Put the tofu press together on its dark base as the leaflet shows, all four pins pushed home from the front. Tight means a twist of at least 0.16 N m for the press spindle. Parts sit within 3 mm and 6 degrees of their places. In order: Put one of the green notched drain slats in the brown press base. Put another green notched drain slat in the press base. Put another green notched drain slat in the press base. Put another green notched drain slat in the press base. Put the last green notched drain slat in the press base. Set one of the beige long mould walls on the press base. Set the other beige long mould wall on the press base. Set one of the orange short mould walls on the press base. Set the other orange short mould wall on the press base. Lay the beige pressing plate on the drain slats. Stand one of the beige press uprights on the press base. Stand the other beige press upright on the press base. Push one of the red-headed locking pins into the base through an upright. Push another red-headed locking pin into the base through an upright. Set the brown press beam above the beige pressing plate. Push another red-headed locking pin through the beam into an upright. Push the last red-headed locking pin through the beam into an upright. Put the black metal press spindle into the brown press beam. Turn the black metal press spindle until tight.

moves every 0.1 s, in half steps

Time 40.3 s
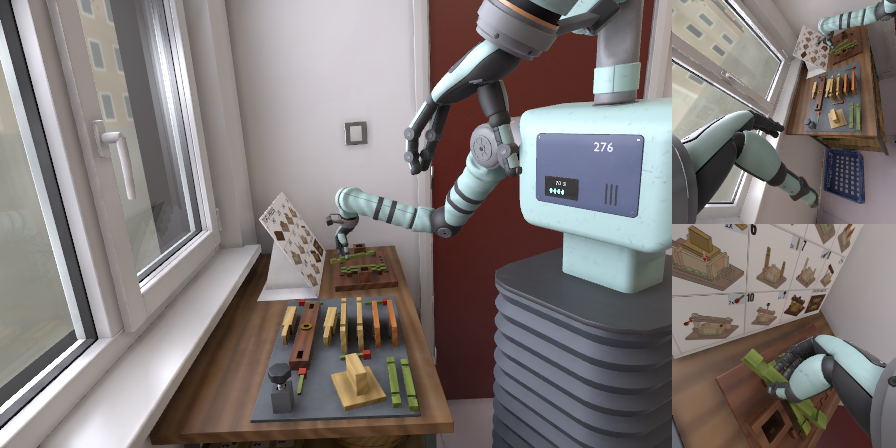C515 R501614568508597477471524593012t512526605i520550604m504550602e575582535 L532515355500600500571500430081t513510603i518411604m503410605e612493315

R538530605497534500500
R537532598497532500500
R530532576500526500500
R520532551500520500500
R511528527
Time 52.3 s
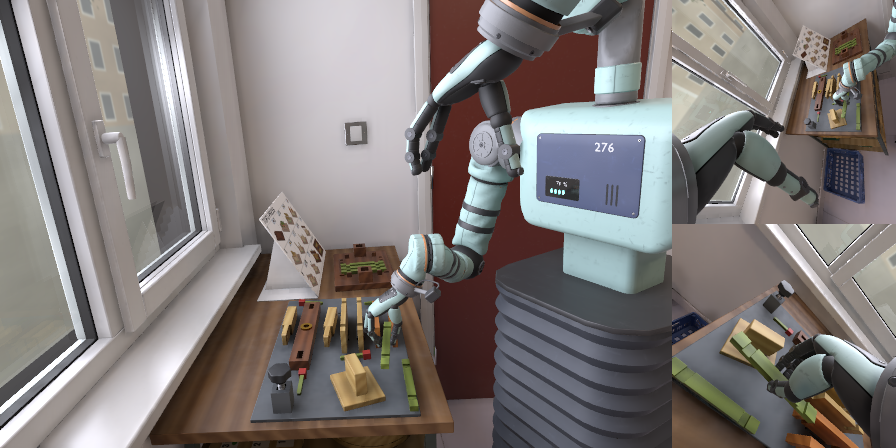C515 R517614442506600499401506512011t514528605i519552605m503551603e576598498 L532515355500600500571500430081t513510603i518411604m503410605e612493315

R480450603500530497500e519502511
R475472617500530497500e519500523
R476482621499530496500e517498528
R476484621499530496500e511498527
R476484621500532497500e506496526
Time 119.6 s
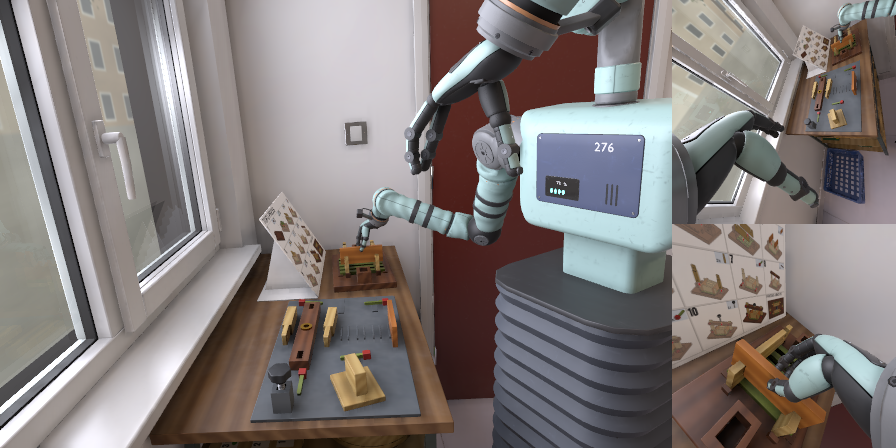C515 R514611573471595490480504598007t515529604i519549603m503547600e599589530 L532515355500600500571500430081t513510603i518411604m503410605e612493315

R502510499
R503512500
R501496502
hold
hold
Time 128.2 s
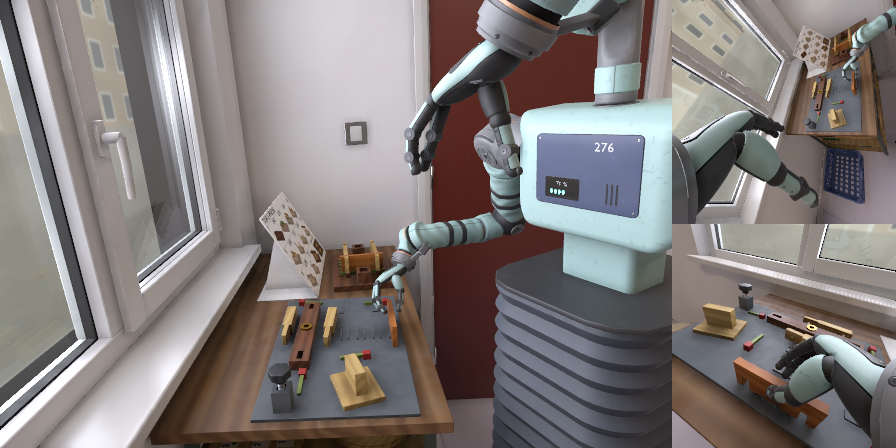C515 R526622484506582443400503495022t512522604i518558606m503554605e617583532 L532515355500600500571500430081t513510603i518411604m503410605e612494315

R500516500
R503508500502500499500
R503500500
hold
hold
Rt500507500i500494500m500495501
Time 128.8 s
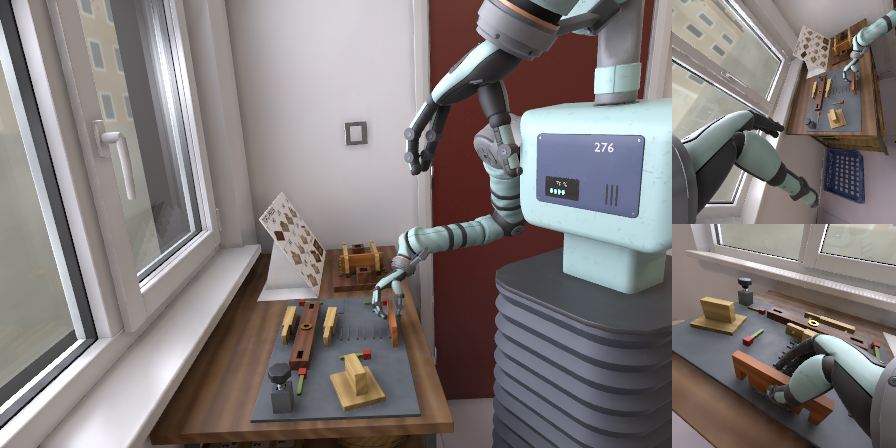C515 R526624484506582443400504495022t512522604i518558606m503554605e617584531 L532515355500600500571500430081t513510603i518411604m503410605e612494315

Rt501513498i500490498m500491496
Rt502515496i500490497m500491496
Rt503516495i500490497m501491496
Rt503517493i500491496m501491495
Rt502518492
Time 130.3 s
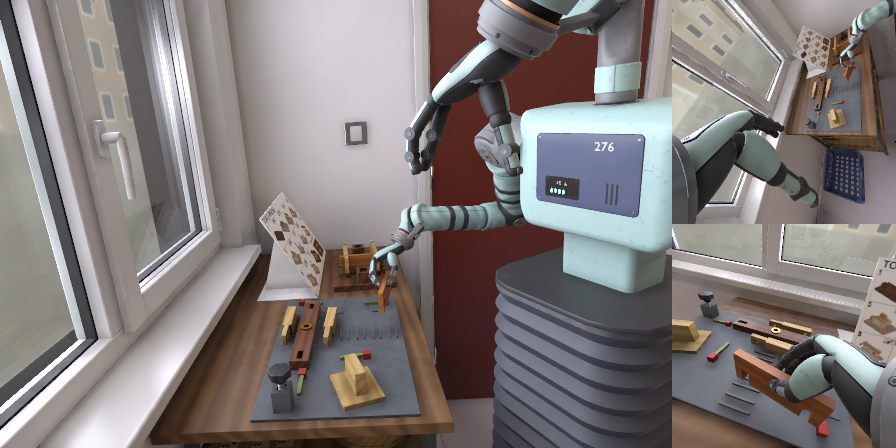C515 R524610502492582444402503518007t513530603i519550604m504548603e623577536 L532515355500600500571500430081t513510603i518411604m503410605e612493315

R492454611501542502500e523480510
R492458611501542502500e516482510
R492462611500542500500e509486508
R491468614501542502500
R490474616501542502500
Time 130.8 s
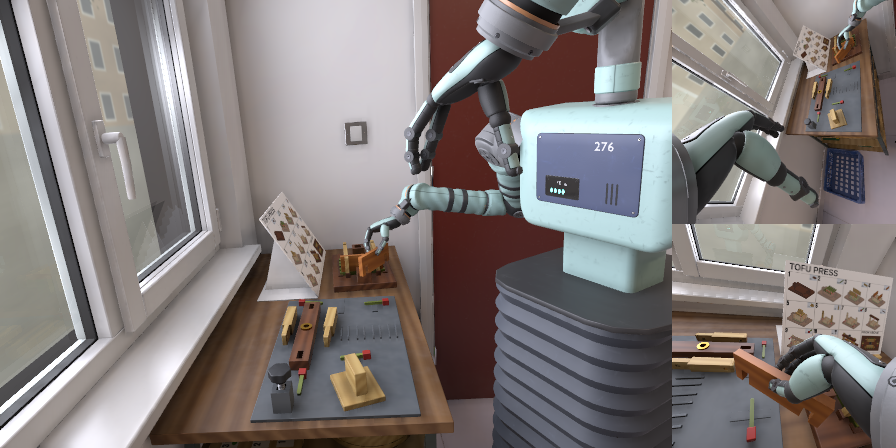C515 R521599534470582451417503555007t513530603i519550604m504548603e627572539 L532515355500600500571500430081t513510603i518411604m503410605e612493315

R490480616501542502500
R489486618501542502500
R489494618503542500500
R489500618503542500500e467516503
R489506618503542500500
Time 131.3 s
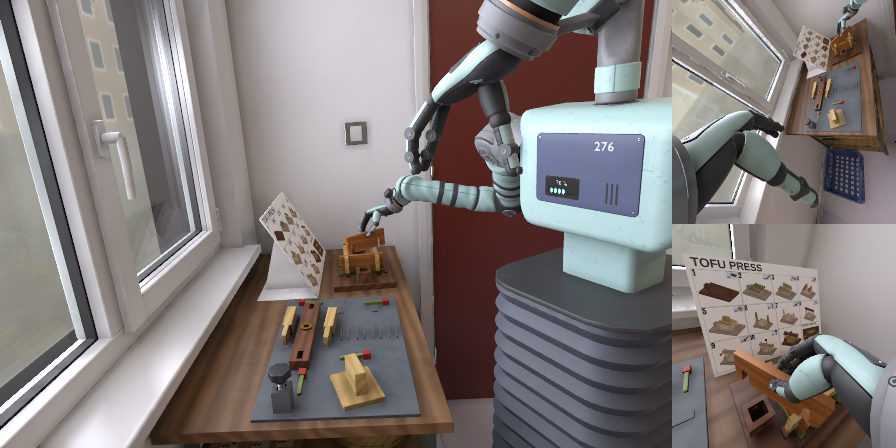C515 R517596567454582466444502583007t513530603i519550604m504548603e621572542 L532515355500600500571500430081t513510603i518411604m503410605e612493315

R490510616503542500500
R489510611503542500500
R491510604503540500500
R493510585502532499500
R494508563502524499500
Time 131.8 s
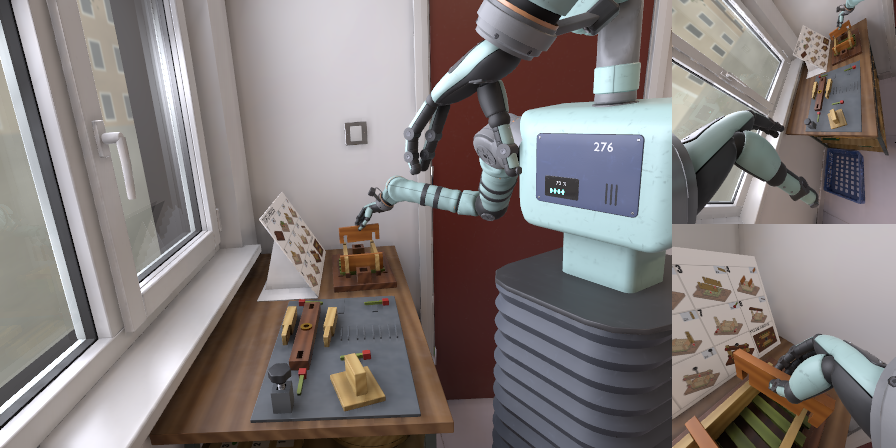C515 R514600597445582485476502597007t513530603i519550604m504548603e608575545 L532515355500600500571500430081t513510603i518411604m503410605e612494315

R496508539503516500500
R499508521503508500500
R502506509
R501500502500502500500
hold
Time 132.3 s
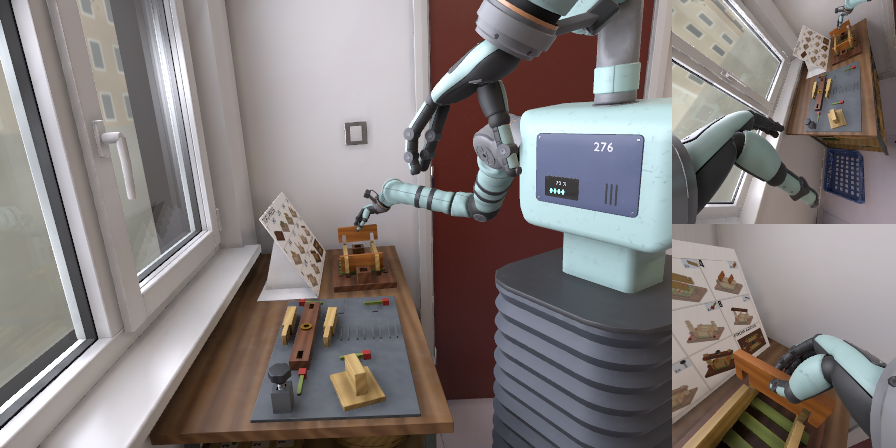C515 R513602603444582490484501599007t513530603i519550604m504548603e604575545 L532515355500600500571500430081t513510603i518411604m503410605e612494315

hold
hold
hold
R503494498
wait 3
R504498499
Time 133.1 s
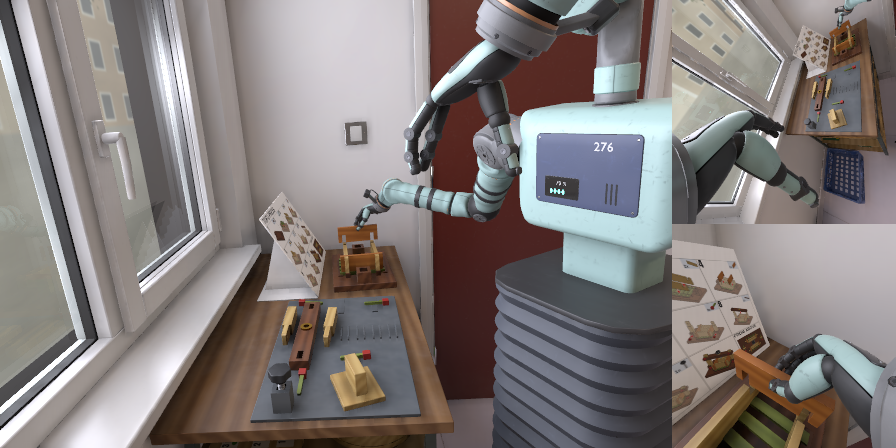C515 R513602603444582490484501599007t513530603i519550604m504548603e604575545 L532515355500600500571500430081t513510603i518411604m503410605e612494315

R504500499
R504502499501502502500
R504502499
R502502499501502502500
R502504499
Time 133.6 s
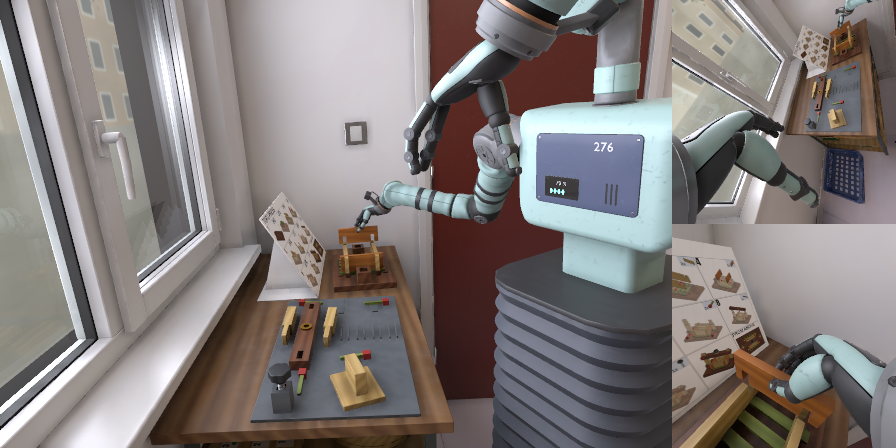C515 R513603603443582491486500599007t513530603i519550604m504548603e604577544 L532515355500600500571500430081t513510603i518411604m503410605e612494315

R504506499
R504508499
R502508499
R502506499
R503506500
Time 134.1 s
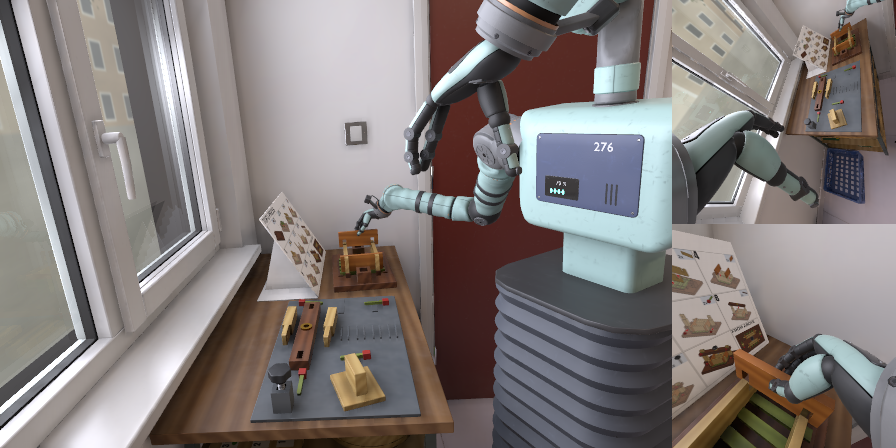C515 R513606603443582491486500599007t513530603i519550604m504548603e604578543 L532515355500600500571500430081t513510603i518411604m503410605e612494315

R503508500
R503508498
R503506498
R503506500
R503506500
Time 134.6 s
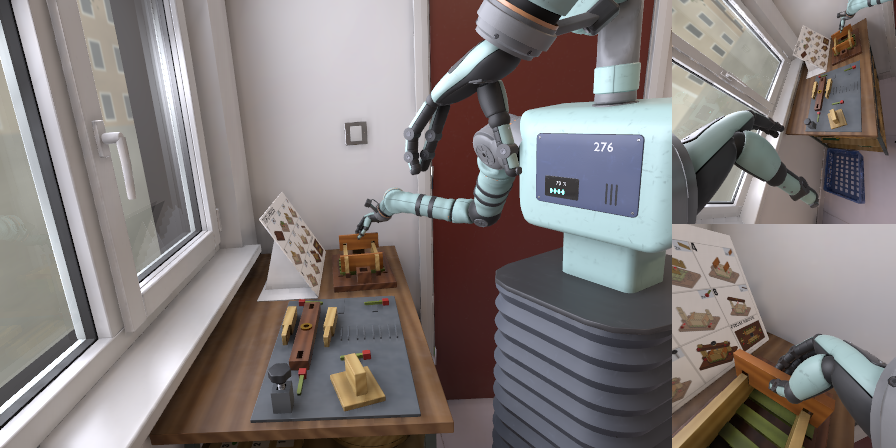C515 R513610603443582491486500599007t513530603i519550604m504548603e604578542 L532515355500600500571500430081t513510603i518411604m503410605e612494315

R502504499
hold
hold
hold
R503498500
R503502500
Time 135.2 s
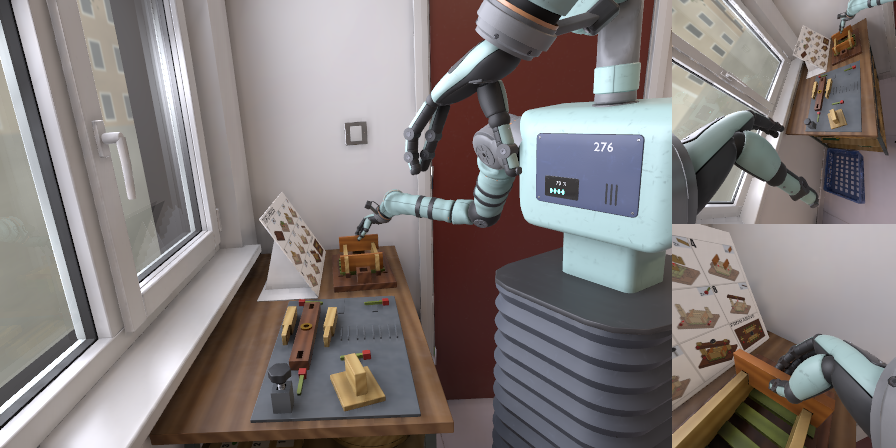C515 R513611603443582491486500599007t513530603i519550604m504548603e603579542 L532515355500600500571500430081t513510603i518411604m503410605e612494315

R502504499
R502506499
R503508498
R504510499
R506512501
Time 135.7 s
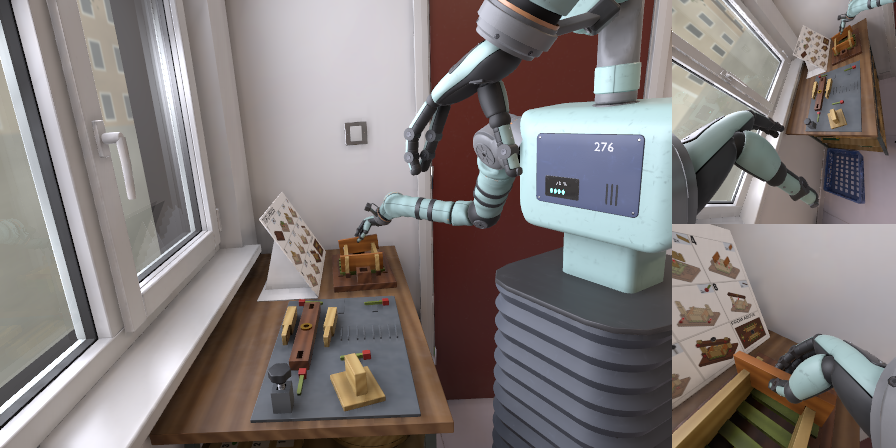C515 R513613603443581492486500599007t514530603i519550604m504549603e603579541 L532515355500600500571500430081t513510603i518411604m503410605e612493315

R506516501
R503496500
hold
hold
hold
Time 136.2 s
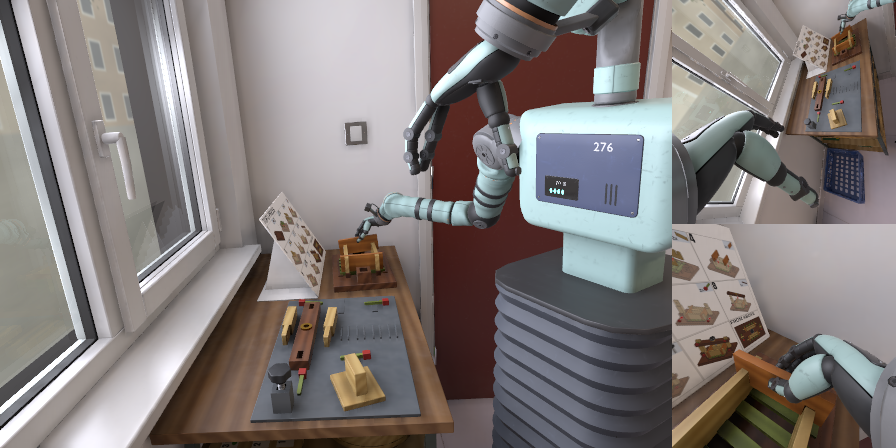C515 R513613603443582491486500599007t515530603i519550604m504549603e603579541 L531515355500600500571500430081t513510603i518411604m503410605e612494315

hold
hold
hold
R504492499
R504486499
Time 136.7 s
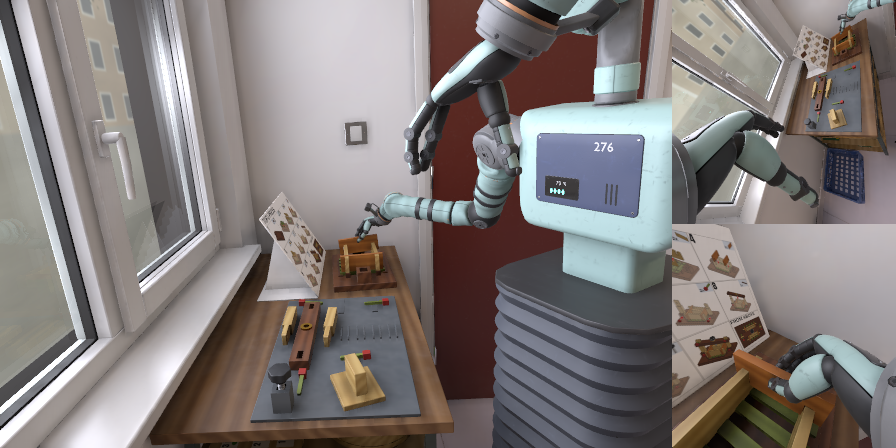C515 R513613603443582491486500599007t515531603i519550604m504549603e603579541 L532515355500600500571500430081t513510603i518411604m503410605e612494315

hold
hold
hold
R503496500501500502500
R504496499501500504500
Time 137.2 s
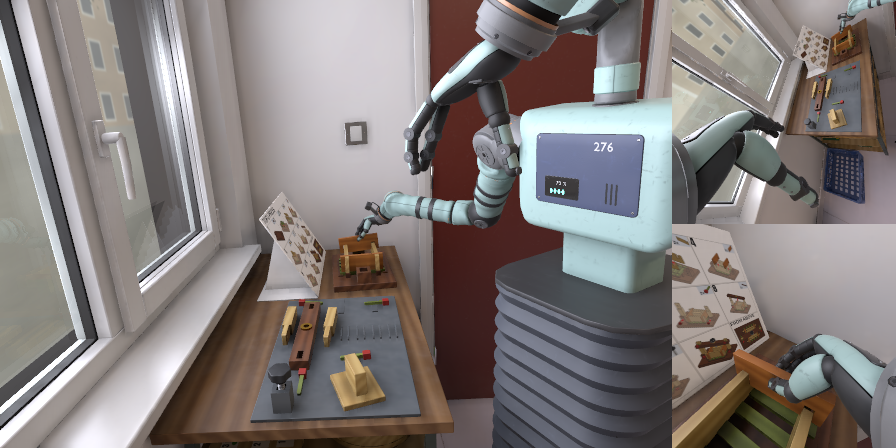C515 R513612603442581492486500599007t515531603i519550604m504549603e603579542 L532515355500600500571500430081t513510603i518411604m503410605e612494315

R507496499502500509500
R507496499500498510500
R504496499501498507500
R504496499501500504500
hold
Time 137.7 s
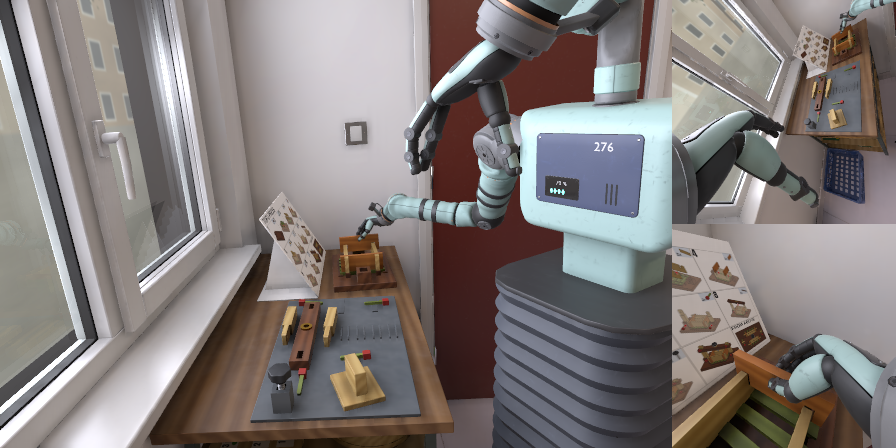C515 R514612603438578492485498599007t515531603i519550604m504549603e606580540 L532515355500600500571500430081t513510603i518411604m503410605e612494315

hold
R499494498
hold
hold
R502496499
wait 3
R502498499
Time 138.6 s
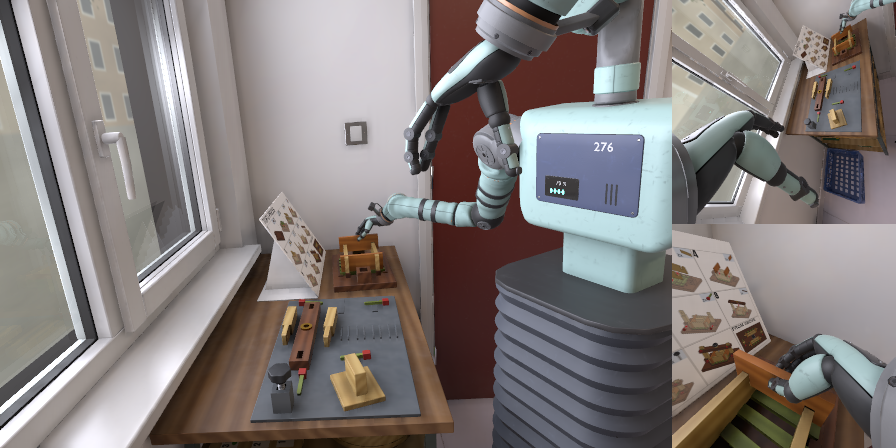C515 R513611603438578492485498599007t515531603i519550604m504549603e605580540 L532515355500600500571500430081t513510603i518411604m503410605e612494315

R502502499
R503504500
R503502500
R502506499
R502510499
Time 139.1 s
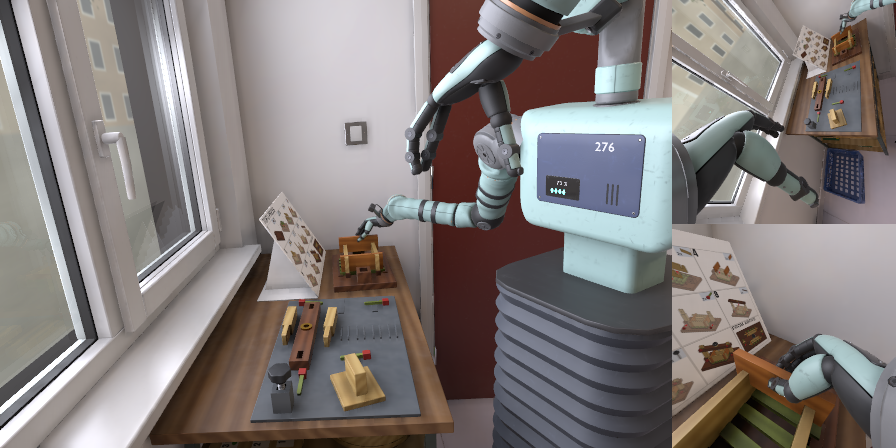C515 R513612603437577492485498599006t515531603i519550604m504549603e605580540 L532515355500600500571500430081t513510603i518411604m503410605e612493315

R501498502500500500500
hold
hold
R502498499
hold
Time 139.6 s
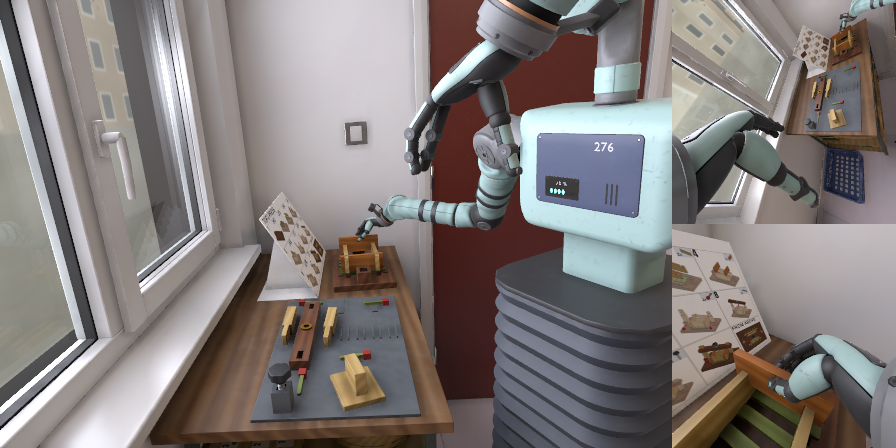C515 R513612603437577492485498599007t515531603i519550604m504549603e605580540 L532515355500600500571500430081t513510603i518411604m503410605e612494315

hold
R502494499499502498500
R502490499
hold
R503492500
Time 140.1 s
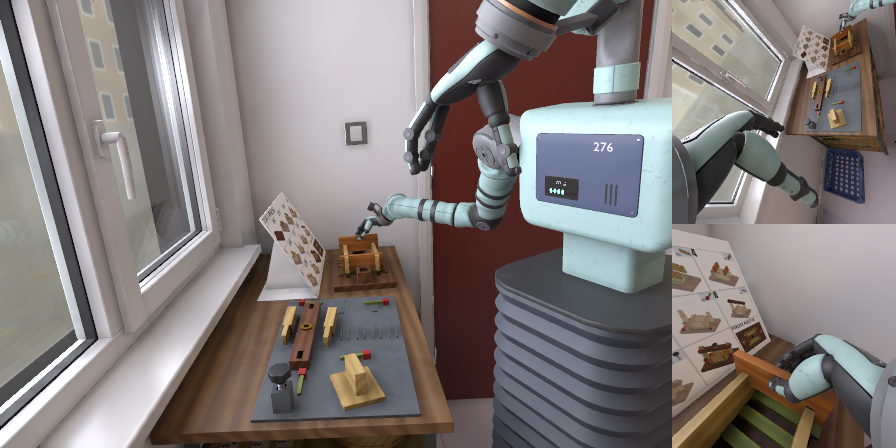C515 R513611603438578492486499599007t515531603i519550604m504549603e605580540 L531515355500600500571500430081t513510603i518411604m503410605e612494315

hold
hold
hold
R504496499500498503500
R504498499501498504500
R504498499
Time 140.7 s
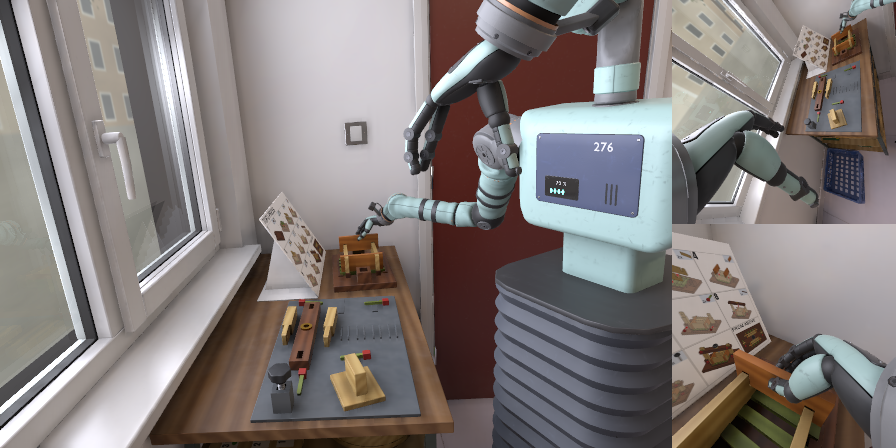C515 R514611603437577492485498599007t515531603i519550604m504549603e606580540 L532515355500600500571500430081t513510603i518411604m503410605e612494315

hold
hold
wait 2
R503500500
R503502500
R502502499
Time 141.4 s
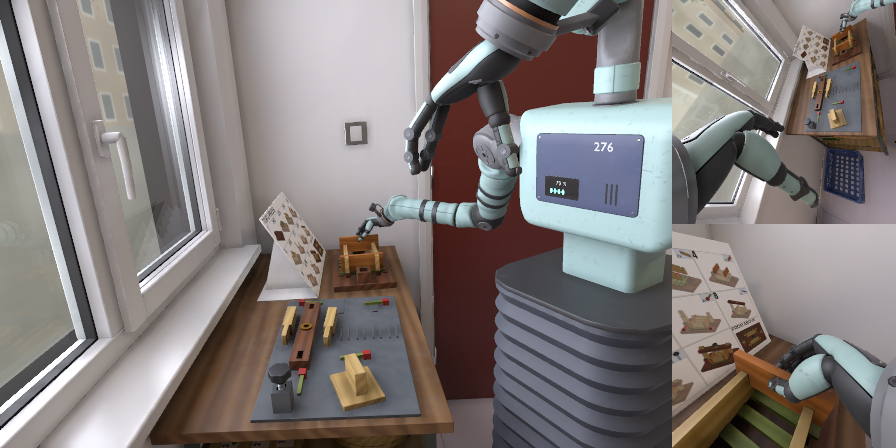C515 R514612603436577492485498599007t515531603i519550604m504549603e606580540 L532515355500600500571500430081t513510603i518411604m503410605e612494315

R502504499
R502506499
R504508499
R504510499
R503496500500500500500
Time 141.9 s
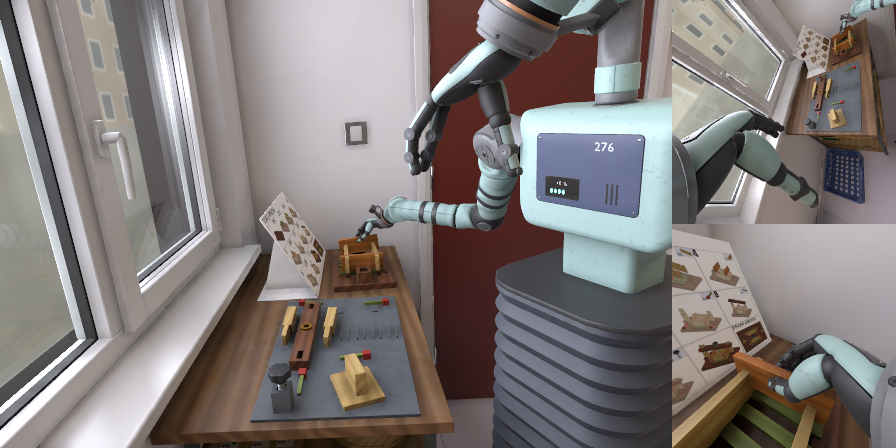C515 R513613603436577492485497599006t516531603i519550604m504549602e605581539 L532515355500600500571500430081t513510603i518411604m503410605e612493315

hold
hold
R504498499
hold
hold
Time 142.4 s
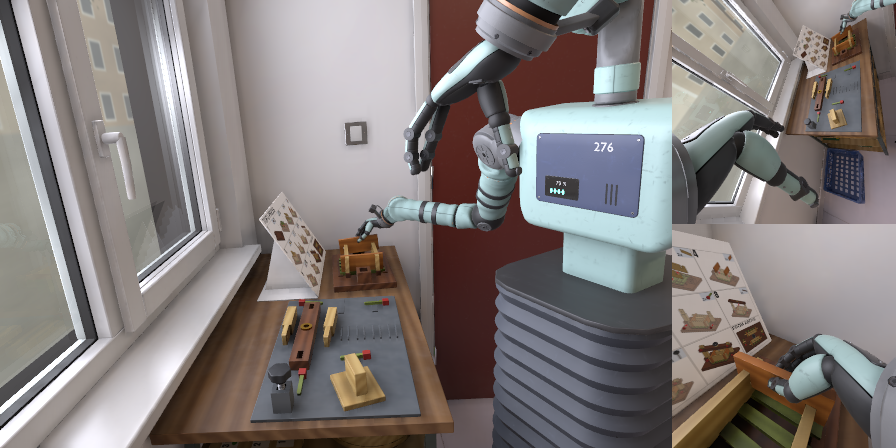C515 R513613603436577492485497599007t516531603i519550604m504549602e605581539 L532515355500600500571500430081t513510603i518411604m503410605e612494315

R504494499
R504490499
R504490499
hold
hold
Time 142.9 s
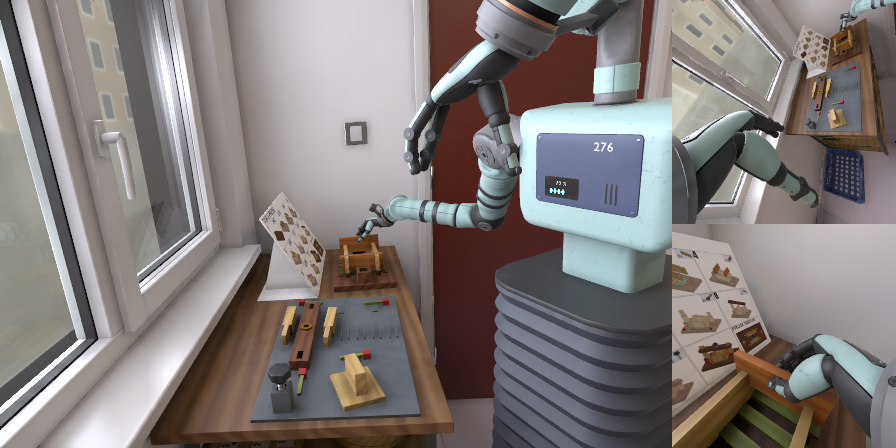C515 R514612603436577492485498599007t515531603i519550604m504549603e606581539 L532515355500600500571500430081t513510603i518411604m503410605e612494315

hold
R500492500
hold
hold
R503494500
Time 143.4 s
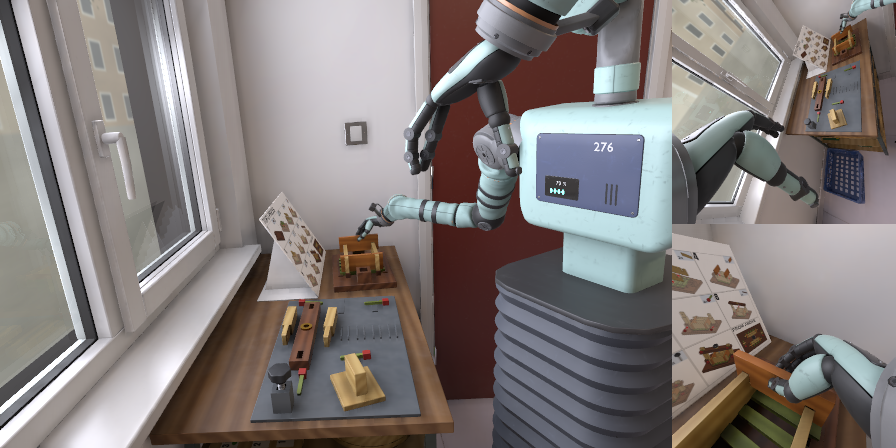C515 R514612603436577492485498599007t515531603i519550604m504549603e606581540 L532515355500600500571500430081t513510603i518411604m503410605e612493315

hold
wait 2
R502494499
R502492499
R503494498
R503498498
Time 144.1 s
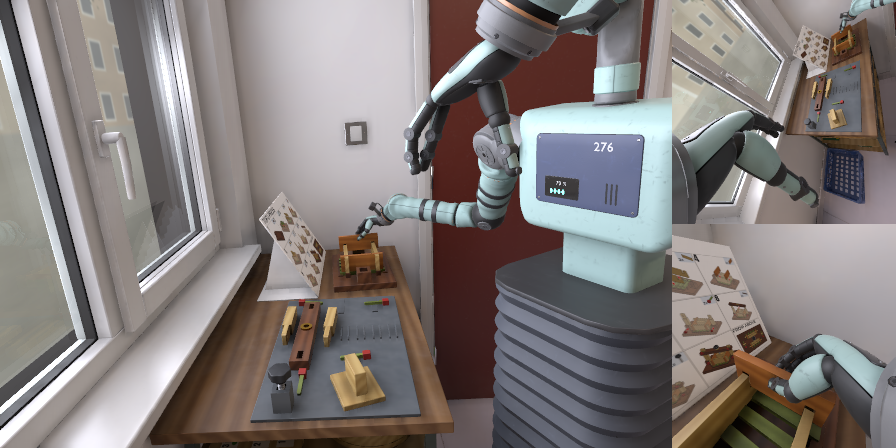C515 R514611603436577492485498599007t515531603i519550604m504549603e606580540 L532515355500600500571500430081t513510603i518411604m503410605e612493315

hold
R503498500
hold
hold
R502496499
R502498499
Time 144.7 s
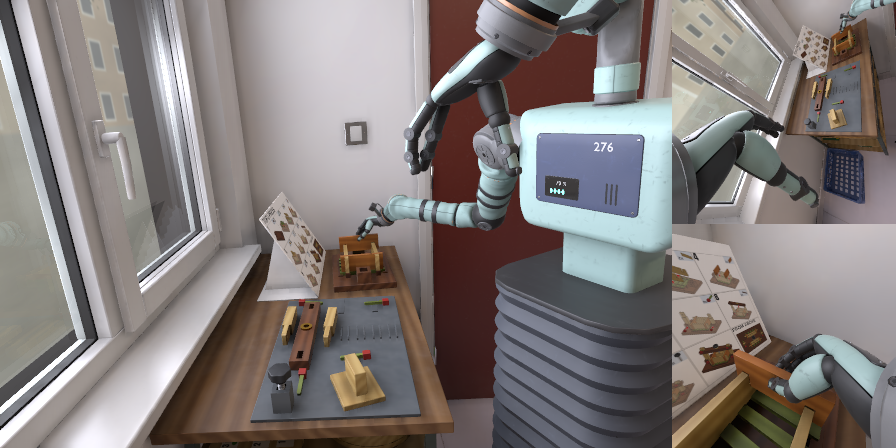C515 R514611603436577492485497599007t515531603i519550604m504549603e606580540 L532515355500600500571500430081t513510603i518411604m503410605e612494315

R502502499
R502502499
R502502499
R503504500
R504506499
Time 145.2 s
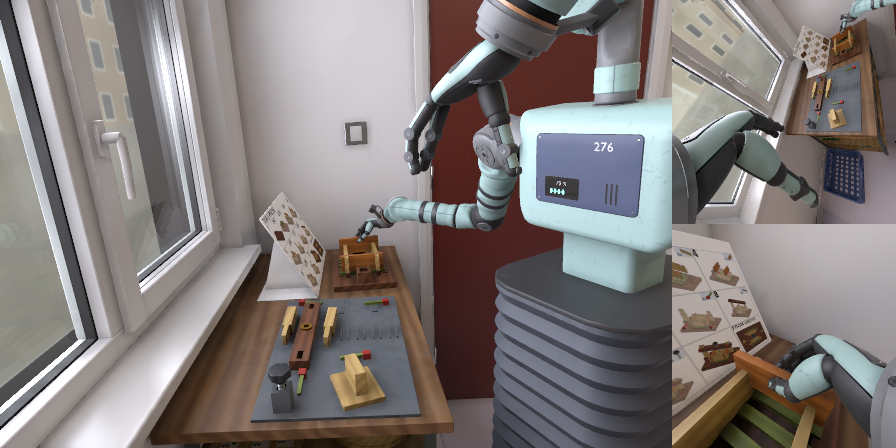C515 R514613603436577492485498599007t515531603i519550604m504549603e605581539 L532515355500600500571500430081t513510603i518411604m503410605e612494315

R503506498
R502506499
R502506499
R502506499
R503506500
